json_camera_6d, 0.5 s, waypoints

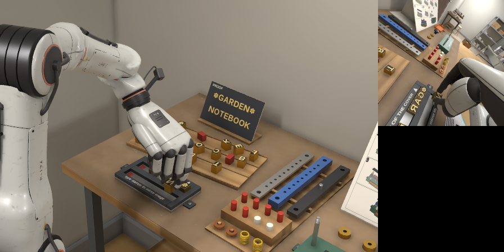R -41 125 1348, 0 87 49, 75 32 -57, 5, tips 22 47 176, 23 82 178, 9 64 89, -14 61 80, -31 60 72. Base. Camera 870, 3 -86 -52
{"arm": {"position": [-0.041, 0.125, 1.348], "rotation": [0.660, -0.372, 0.653, 0.752, 0.324, -0.575], "gripper": 0.005, "thumb": [0.022, 0.047, 0.176], "index": [0.023, 0.082, 0.178], "middle": [0.009, 0.064, 0.089], "ring": [-0.014, 0.061, 0.080], "little": [-0.031, 0.060, 0.072]}, "base": [0.000, 0.000, 0.000]}

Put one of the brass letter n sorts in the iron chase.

{"arm": {"position": [-0.039, 0.134, 1.351], "rotation": [0.679, -0.359, 0.640, 0.734, 0.355, -0.579], "gripper": 0.000, "thumb": [0.023, 0.059, 0.173], "index": [0.024, 0.071, 0.174], "middle": [0.009, 0.064, 0.089], "ring": [-0.014, 0.062, 0.079], "little": [-0.030, 0.059, 0.073]}, "base": [0.000, 0.000, 0.000]}
